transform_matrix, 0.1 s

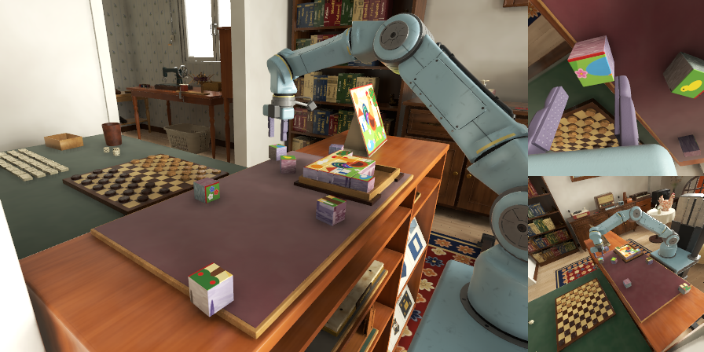R 668 -169 87, -1 1 -100, -95 31 1, 52. Base. Camera 125 609 309, 58 -74 -34, -78 -62 0
matrix: -0.306 -0.952 -0.006 0.668 -0.952 0.306 0.010 -0.169 -0.007 0.009 -1.000 0.087; gripper: 0.052
base: 0.000 0.000 0.000

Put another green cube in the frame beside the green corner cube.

matrix: -0.297 -0.955 -0.002 0.672 -0.955 0.297 0.006 -0.169 -0.005 0.004 -1.000 0.083
